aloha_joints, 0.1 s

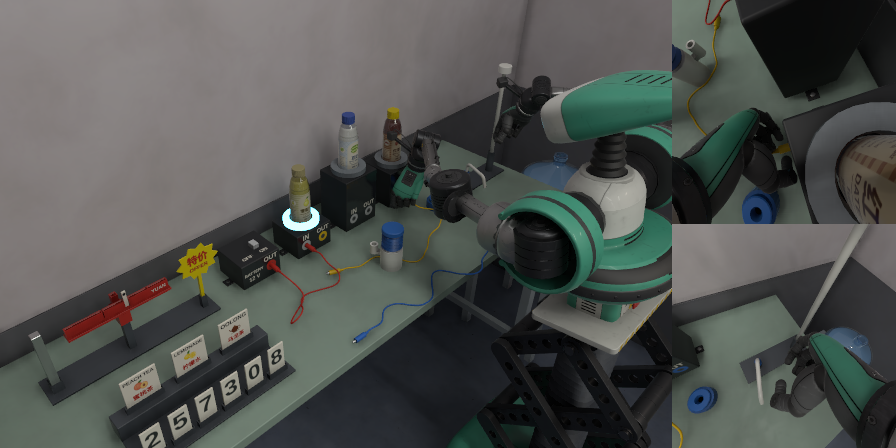R joints 95 83 -80 120 -111 77 -80, 501 -324 177, 17 42 -89, 61 -76 -24, 15, tips 18 26 106, 17 68 108, 7 43 74, -10 41 66, -22 39 60. L joints 87 -13 -84 33 62 -87 153, 631 -69 30, 30 -40 -86, 13 -88 46, 15, tips 17 -26 106, 17 -68 108, 7 -44 73, -10 -40 64, -22 -40 58. Torso joints 232. Base. Camera -327 1088 1012, 60 -55 -58, -68 -73 -1
[1.515, -0.221, -1.473, 0.578, 1.087, -1.526, 2.664, 0.15, 0.017, -0.026, 0.106, 0.017, -0.068, 0.108, 0.007, -0.044, 0.073, -0.010, -0.040, 0.064, -0.022, -0.040, 0.058, 1.659, 1.446, -1.390, 2.092, -1.932, 1.345, -1.397, 0.15, 0.018, 0.026, 0.106, 0.017, 0.068, 0.108, 0.007, 0.043, 0.074, -0.010, 0.041, 0.066, -0.022, 0.039, 0.060, 0.232, 0.000, 0.000, 0.000]

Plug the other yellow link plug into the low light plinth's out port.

[1.526, -0.059, -1.450, 0.909, 1.092, -1.637, 2.799, 0.15, 0.017, -0.026, 0.106, 0.017, -0.068, 0.107, 0.007, -0.044, 0.074, -0.010, -0.041, 0.066, -0.021, -0.040, 0.058, 1.660, 1.447, -1.389, 2.093, -1.932, 1.346, -1.397, 0.15, 0.018, 0.026, 0.106, 0.017, 0.068, 0.108, 0.007, 0.043, 0.075, -0.010, 0.041, 0.066, -0.021, 0.039, 0.060, 0.232, 0.000, 0.000, 0.000]
